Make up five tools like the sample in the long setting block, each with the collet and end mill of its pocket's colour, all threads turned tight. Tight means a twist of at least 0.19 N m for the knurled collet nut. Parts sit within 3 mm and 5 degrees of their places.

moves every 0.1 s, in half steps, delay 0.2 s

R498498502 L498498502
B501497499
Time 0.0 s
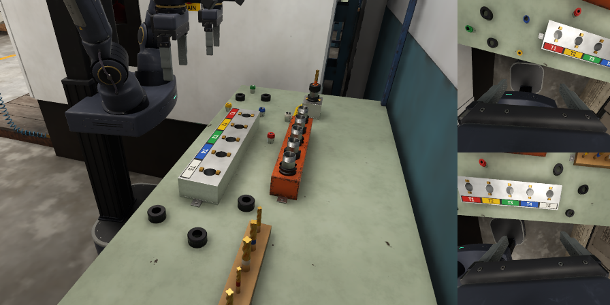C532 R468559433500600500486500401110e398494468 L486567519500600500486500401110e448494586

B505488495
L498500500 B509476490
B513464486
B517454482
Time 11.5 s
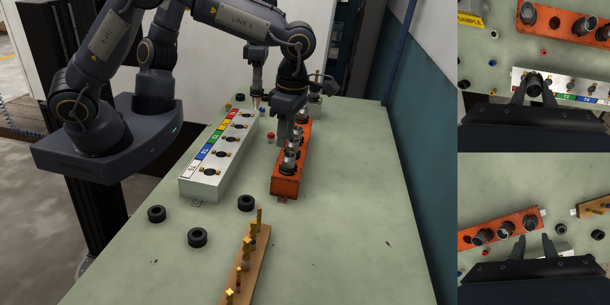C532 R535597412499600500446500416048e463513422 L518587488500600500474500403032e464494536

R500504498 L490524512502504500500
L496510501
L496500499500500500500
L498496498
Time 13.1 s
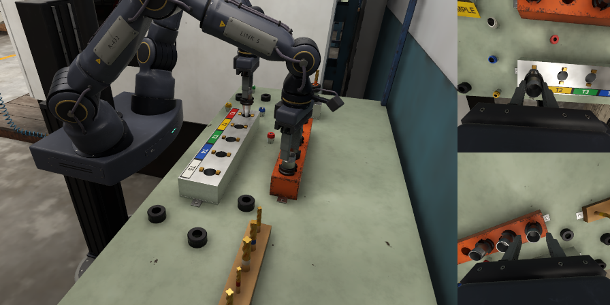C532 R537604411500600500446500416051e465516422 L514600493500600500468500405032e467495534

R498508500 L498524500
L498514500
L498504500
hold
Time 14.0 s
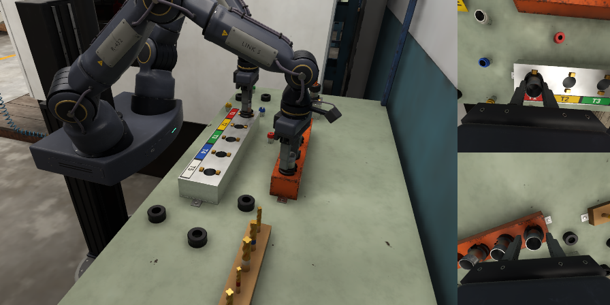C532 R537609411500600500446500416048e466517422 L514609494500600500468500405033e471497532

hold
hold
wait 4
R498484500 L498484498
R498464500 L498466500500500500497
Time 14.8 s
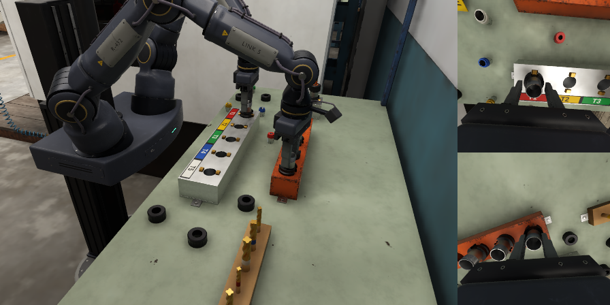C532 R537609411499600500446500416032e467517422 L514609494500600500468500405047e471497532

R498432500 L499444504
R494410501 L502434512
R479414508500496498500 L514454530
R461430518500492500500 L528486553
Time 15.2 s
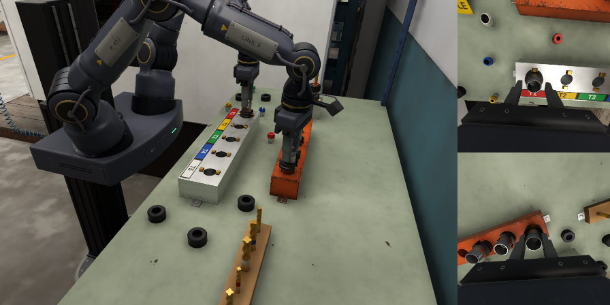C532 R537600411499600500446500416032e463513422 L515601494500600500468500405046e466495536

R435454530500488500500 L538518574500498500500
R412468541500486500500 L544536583
R401482545500484500500 L542548583
R399488546500484500500 L542552581
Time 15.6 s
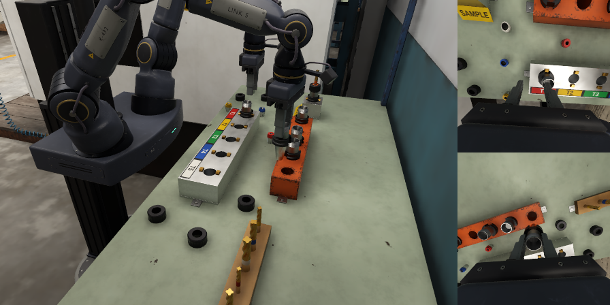C532 R527588416500600500452500412032e450503423 L521599506499600500469500405044e467496539

R401496545500482502500 L534558566502498498500
R403500543500484502500 L524558548
R414514536500486500500 L514548528
R431528531502488500500 L504532511
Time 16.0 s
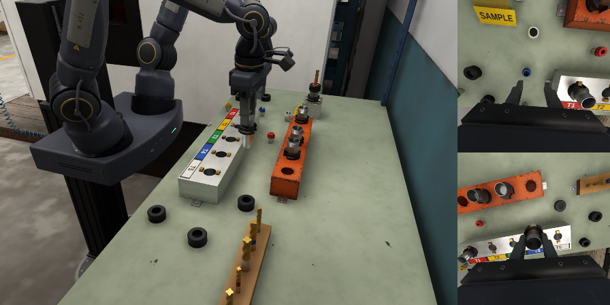C532 R506587426500600500463500407032e433494421 L530611522500600500469500405044e476500540

R459532519 L500516502
R485524505e506500511
R496510501e509502512
R498500500e505502505
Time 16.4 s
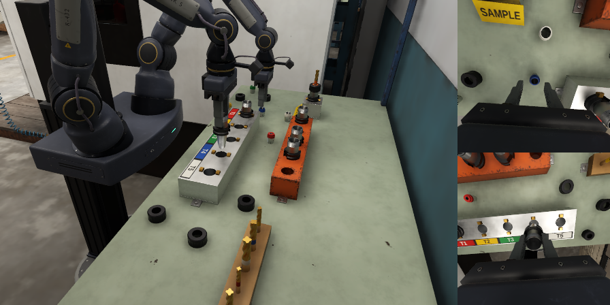C532 R494593431500600501469500405032e428493421 L531618524500600500469500405044e479502539

hold
R498496498
hold
hold
hold
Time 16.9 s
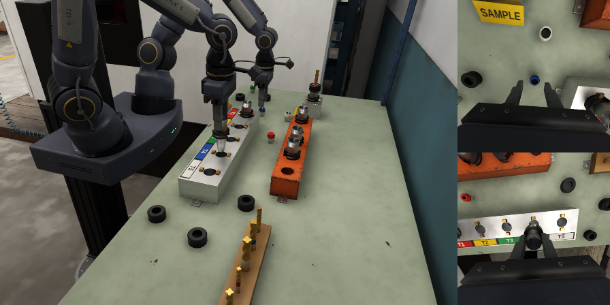C532 R494594431500600501469500405032e429493422 L531618524500600500469500405044e479502539

hold
R498506498500496500500 L498504498
R498520498 L497512496
R498538498500496500500 L497522496
R498546500 L498526498
R498544500 L498522500
R498536500 L498514500
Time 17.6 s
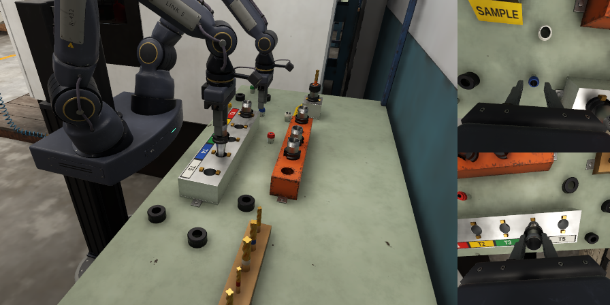C532 R494600431500600501472500404032e433494423 L531621524500600500469500405044e482503538

R498526500
R496514499
R498506498
hold
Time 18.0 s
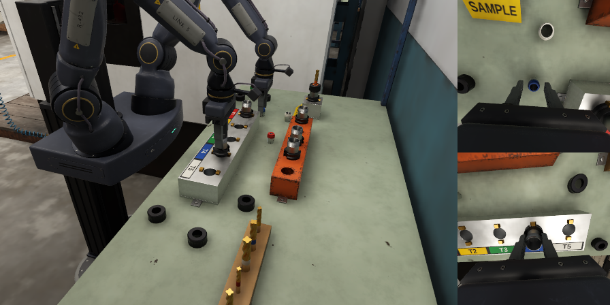C532 R494608431500600500472500404032e437496424 L531624524500600500469500405044e483504538

hold
R498500500500500500515 L498500498500500500460
L498500498500500500460
L498498500500500500460
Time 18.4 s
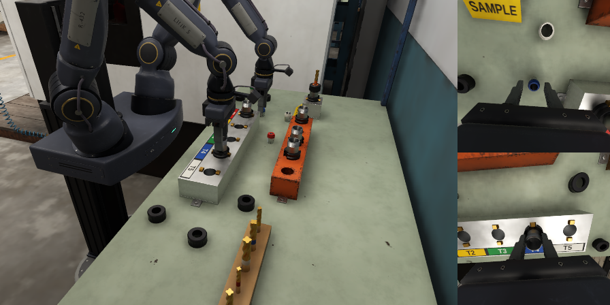C532 R494609431499600500472500404032e438496424 L531624524500600500469500405044e483504538

L498498500
hold
L498498498500500500466
hold
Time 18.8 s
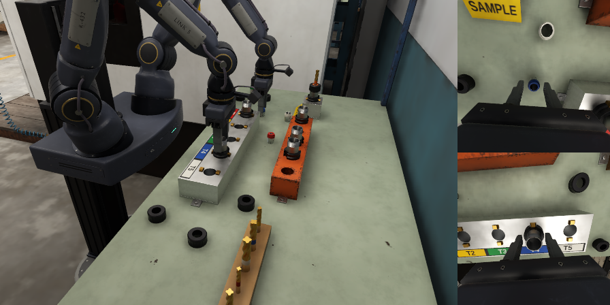C532 R494609431499600500472500404047e438496424 L531624524500600500469500405027e483504538

hold
hold
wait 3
R498484498 L498482498
R498466498500500500486 L497464495
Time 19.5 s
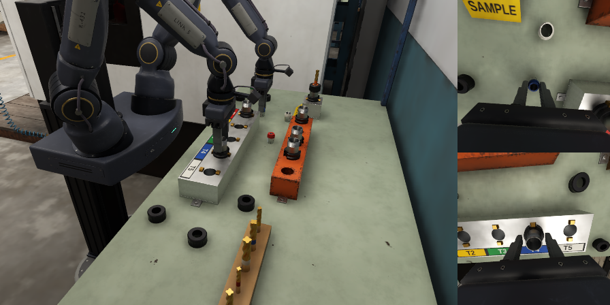C532 R494609431499600500472500404047e438496424 L531624524500600500469500405024e483504538

R499448494 L490440480
R501438484 L482422461
R509446455 L476418444
R515460425 L471420430
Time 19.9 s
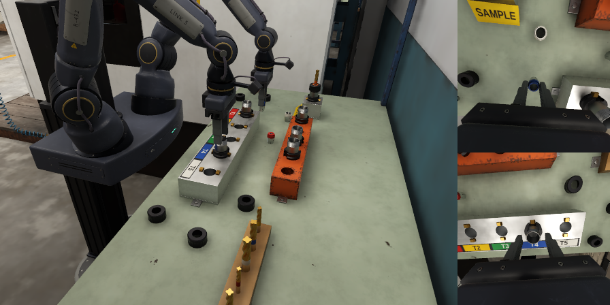C532 R494599429499600500472500404047e432494422 L530613520500600500470500405024e476500539

R519482406500502500500 L470430423
R522494399 L467436419
R523502393 L464446414
R521502394 L460456408
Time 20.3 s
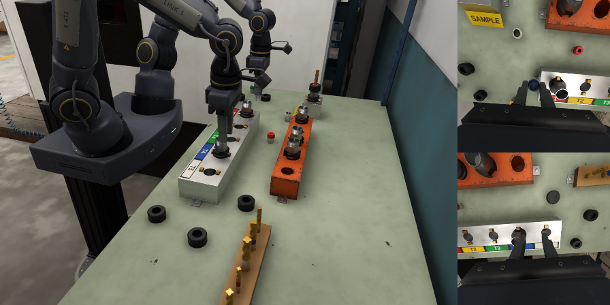C532 R499594411499600501471500404033e432495415 L523597504500600500470501405024e467496538

R521502397 L460470404
R521502397498502498500 L459480402
R521502397 L459488402
R521502397 L459492402
